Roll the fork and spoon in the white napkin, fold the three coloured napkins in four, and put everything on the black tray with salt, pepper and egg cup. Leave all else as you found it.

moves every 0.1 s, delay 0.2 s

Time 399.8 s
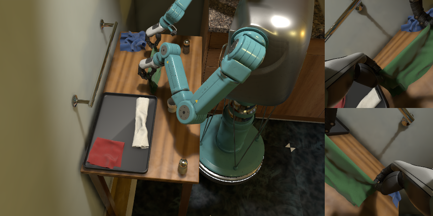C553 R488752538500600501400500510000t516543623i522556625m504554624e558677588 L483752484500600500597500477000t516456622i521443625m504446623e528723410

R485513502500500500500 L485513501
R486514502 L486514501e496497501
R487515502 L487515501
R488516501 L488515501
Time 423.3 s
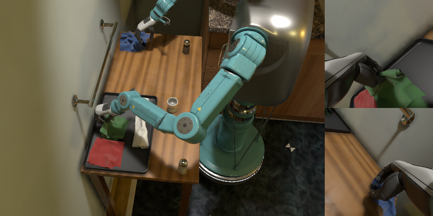C553 R478752550500600500401500489031t515524624i521570625m504570625e557671589 L438760426489599501599511490000t516460624i524446625m504446625e522699377

L495514500
L497510500500500499500
L498507501
L499503500
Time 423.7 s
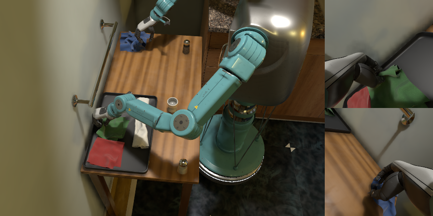C553 R478752550500600500401500489031t515524624i521570625m504570625e557671589 L435767426492600500599508491000t516460624i524446625m504446625e520702382

L500502500
hold
hold
hold
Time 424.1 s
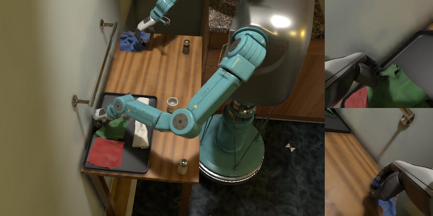C553 R478752550500600500401500489031t515524624i521570625m504570625e557671589 L434769426493600500599507490000t516460624i524446625m504446625e520703383

Lt502478491i496514494
L499501500500500501500t501487496i497508497m501504498
Lt499500500i497499500m500498500
L498500501501500502500t499505500i498497500m500496500
L497499501501500503500t500507500i498494500m500494500
L496499501500500504500t500508500i499494499m500494500
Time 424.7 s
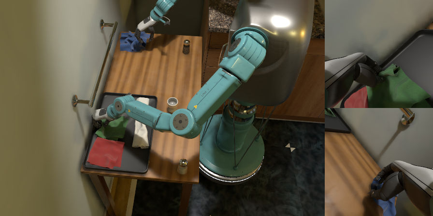C553 R478752550500600500401500489031t515524624i521570625m504570625e557671589 L434769426492600500599508490001t515460624i522445626m504444625e520703383

L496499502500500504500i500495500
L497500502501500504500
L497500501501500506500
L496500501501500508500
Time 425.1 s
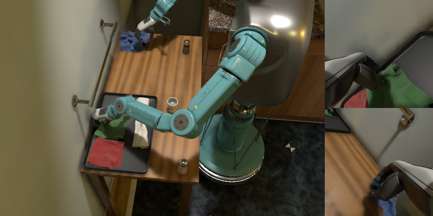C553 R478752550500600500401500489031t515524624i521570625m504570625e557671589 L432769427486599501599514490015t515468624i521438625m504438625e521704384

L496499502501499509500
L496499503501499509500
L496499503500500508500e505506502
L497497502500501507500
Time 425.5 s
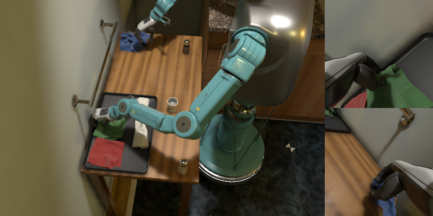C553 R478752550500600500401500489031t515524624i521570625m504570625e557671589 L430768427476597502597524491016t515469624i521438625m504438625e523707384

L498495501500501506500
L499494501m500497501
L500494500
L501494500500500500500m500496501
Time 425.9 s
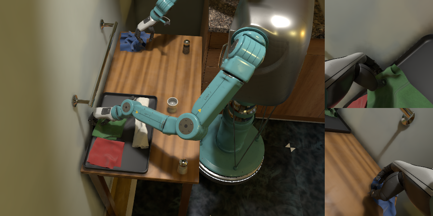C553 R478752550500600500401500489031t515524624i521570625m504570625e557671589 L429767428467594503594534491015t515469624i521438625m504440625e526709384

L501494500
L502494500
L502495499i500499500m500498500
L503496499m500499500
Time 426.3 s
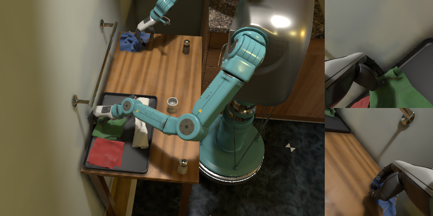C553 R478752550500600500401500489031t515524624i521570625m504570625e557671589 L430764428466594503594534491017t515469624i521438625m504437626e526708383

L503496499m500501500
L503495499500500499500
L504495499
L504495500500500499500
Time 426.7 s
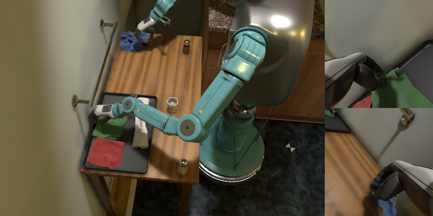C553 R478752550500600500401500489031t515524624i521570625m504570625e557671589 L431763428466594503594534491017t515469624i521437625m504436626e526707381

L504496500
L503496499500500499500t500502500i500499500m500499499
L504496499500500498500
L505496499i500499500m500499500
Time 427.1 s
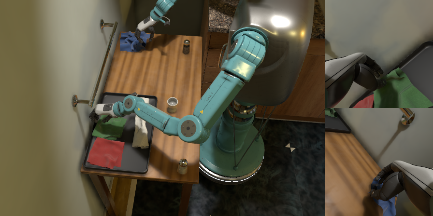C553 R478752550500600500401500489031t515524624i521570625m504570625e557671589 L432761428468595503594533491017t515469624i521437625m504437626e527706380

L505497499500500498500
L505497499500500498500
L504497499
L505498499500500498500
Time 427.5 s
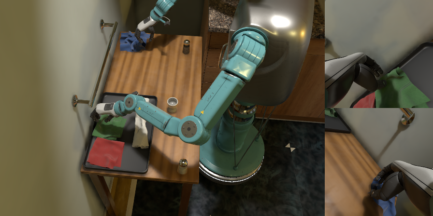C553 R478752550500600500401500489031t515524624i521570625m504570625e557671589 L434759427470595503595530491020t515471624i521436625m504435625e527705378

L505498499
L505497499500500498500
L505497499
L505497499499500498500t500502500i500498500m500498500
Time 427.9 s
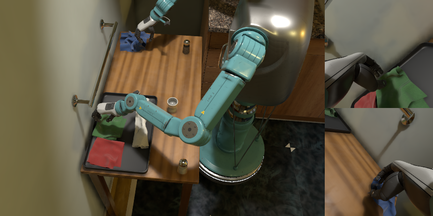C553 R478752550500600500401500489031t515524624i521570625m504570625e557671589 L437758427472596503596528491020t515471624i521436625m504435625e527703376

L505497499
L504496499500500498500m500499500
L505497498
L505497499500500498500
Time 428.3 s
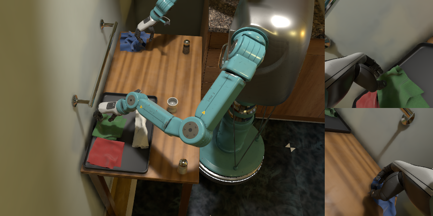C553 R478752550500600500401500489031t515524624i521570625m504570625e557671589 L439757426474597502596526491023t515472624i521434625m504434625e528702375

L505497499
L504497499500500498500
L504497499
L505497499500500498500
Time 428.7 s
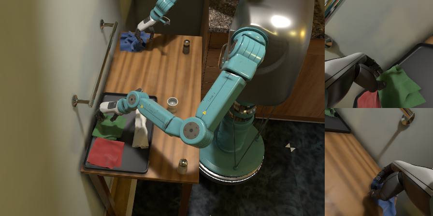C553 R478752550500600500401500489031t515524624i521570625m504570625e557671589 L441755426477597502597523491024t515473624i521434625m504434625e528700373

L505497499
L505497499500500498500i500499500m500499500
L505497499
L504497499499500498500
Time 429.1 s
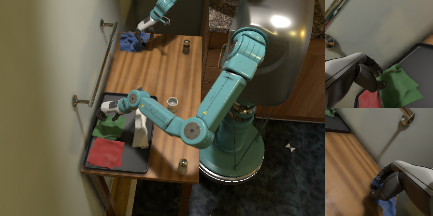C553 R478752550500600500401500489031t515524624i521570625m504570625e557671589 L443754425479598502597521491024t515473624i521434625m504434625e528699371

L504497499
L505497499500500498500
L505497499
L503498499500500499500
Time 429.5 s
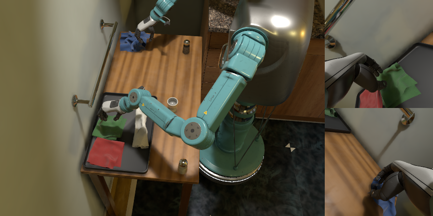C553 R478752550500600500401500489031t515524624i521570625m504570625e557671589 L445753425481598502598519491024t515473624i521433625m504433625e529697370

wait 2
Lt500502501i500499500m500499500
L500501500m500498500
L499502499500500499500m500499500
L498504499500500498500t501506500i500494500m500494500
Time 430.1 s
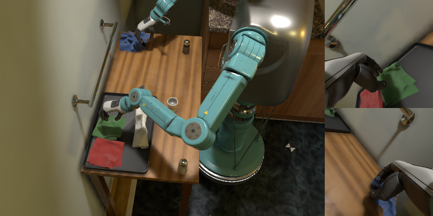C553 R478752550500600500401500489031t515524624i521570625m504570625e557671589 L446752425483598502598517491025t515473624i521433625m504433625e529696369

L497504499500500498500
L496505499500500498500
L496505499500500498500t500501500i500499500m500499500
L497505499500500498500t500505500i500495500m500495500
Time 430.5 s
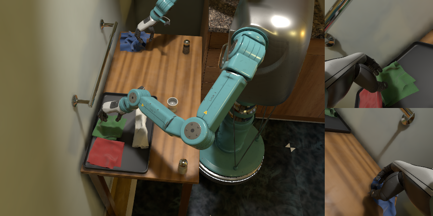C553 R478752550500600500401500489031t515524624i521570625m504570625e557671589 L445754424485599502598515491035t515478625i521428625m504428625e528696370

L497505499499500498500t500506500i500494500m500494500
L497505499499500498500
L497505499500500498500
L497505499500500498500t500502500i500498500m500498500
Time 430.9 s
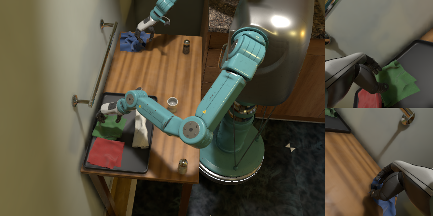C553 R478752550500600500401500489031t515524624i521570625m504570625e557671589 L444756424488599501599512491045t515483625i521423625m504423626e527697372

L497506499500500498500t500505500i500495500m500495500
L498505500500500498500
L498505500500500498500
L498505499
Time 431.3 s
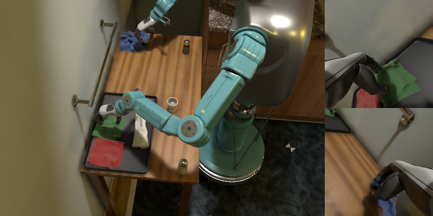C553 R478752550500600500401500489031t515524624i521570625m504570625e557671589 L443758423491600501599509491052t515487625i521419625m504419626e526698373

L498506499500500499500t500503500i500498500m500498500
L498506499500500499500
L499506500500500499500
L499506499499500499500
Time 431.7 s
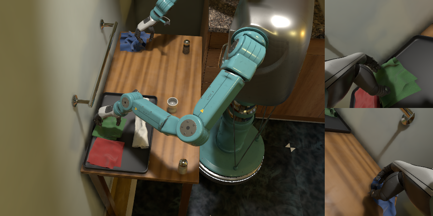C553 R478752550500600500401500489031t515524624i521570625m504570625e557671589 L442760423493600501599507491059t515490625i522416625m504416626e525699374

L499506499500500499500
L498505499500500499500t500501500i500498500m500498500
L499505499500500499500
L499506500500500499500e497499502
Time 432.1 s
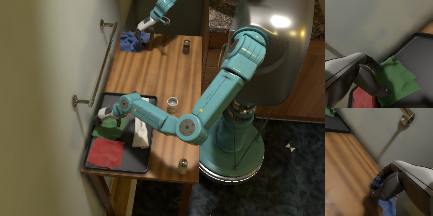C553 R478752550500600500401500489031t515524624i521570625m504570625e557671589 L442763423495600501599505490063t515492625i522415625m504415626e525700376

L499506500500500499500t500501500
L499505499
L500504500
L500503499
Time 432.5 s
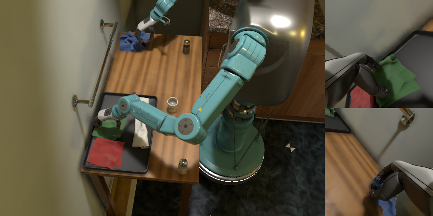C553 R478752550500600500401500489031t515524624i521570625m504570625e557671589 L441765423496600501599504490065t515493625i522413625m504413625e524700377

hold
hold
hold
L500502500500500499500
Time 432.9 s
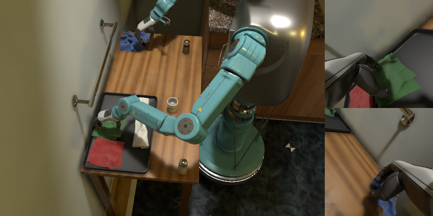C553 R478752550500600500401500489031t515524624i521570625m504570625e557671589 L441766422496600501599504490065t515493625i522413625m504413625e524700377

L500506500
L500508501
L500506501499500500500
L500504500
L499503500
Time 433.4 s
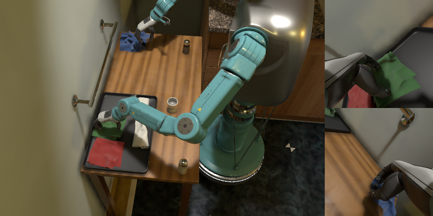C553 R478752550500600500401500489031t515524624i521570625m504570625e557671589 L441768422497600501599503490066t515493625i522413625m504413625e524701378

L500503500
L500503500
L501503500
L503503500
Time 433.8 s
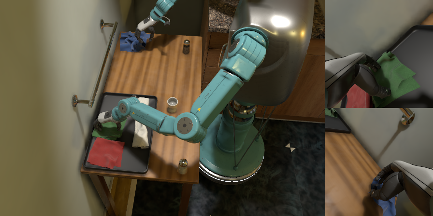C553 R478752550500600500401500489031t515524624i521570625m504570625e557671589 L441770422497600500599503490066t515494625i522413625m504413625e523702379

L505504499
L506504499
L506504499t501501499
L506504499
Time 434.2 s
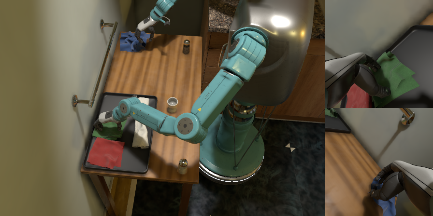C553 R478752550500600500401500489031t515524624i521570625m504570625e557671589 L442770422497600500599503490065t515493625i522413625m504413625e524702378

L506504499
L506503499t501503500
L505503499
Lt501503501
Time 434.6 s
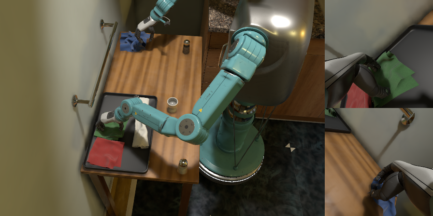C553 R478752550500600500401500489031t515524624i521570625m504570625e557671589 L444770422497600500599503490064t515492624i522413625m504413625e525701377

Lt501503501
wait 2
L501501499
L501497500
L501491501501500501500
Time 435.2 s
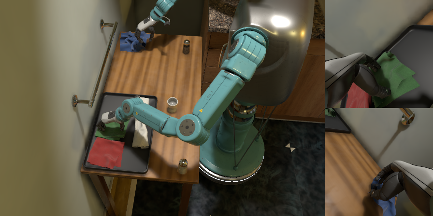C553 R478752550500600500401500489031t515524624i521570625m504570625e557671589 L445770422497600500599503490066t515494625i522413625m504413625e525701376

L500486502i499501500
L499486504t500496500i499503500m500502500
L497488508t500492500i500506500m500503500
L497491512t499500500i500501500m500501500
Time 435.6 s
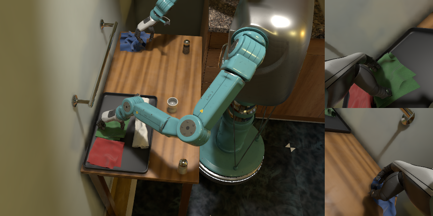C553 R478752550500600500401500489031t515524624i521570625m504570625e557671589 L445766423497600501599503490067t516495625i521413625m504413625e525700375

L497493514t499502500i500497500m500499500
L497496514m500498500
L497499514
L497503515
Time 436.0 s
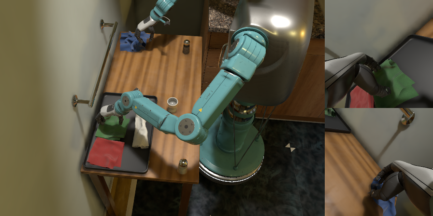C553 R478752550500600500401500489031t515524624i521570625m504570625e557671589 L444762427497600501599503490063t515493625i521415625m504414625e524700377

L498506514
L499509511
L499511507
L499511503
